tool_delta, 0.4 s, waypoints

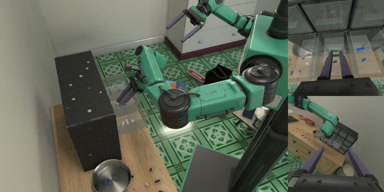R 136 496 877, -75 39 -54, -65 -29 70, 80. L -103 693 659, -64 73 -25, -37 0 93, 20. Camera 871, 0 71 71, 100 1 0

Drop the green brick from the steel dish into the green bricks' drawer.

R500500500500500500500 L495500506499500499515
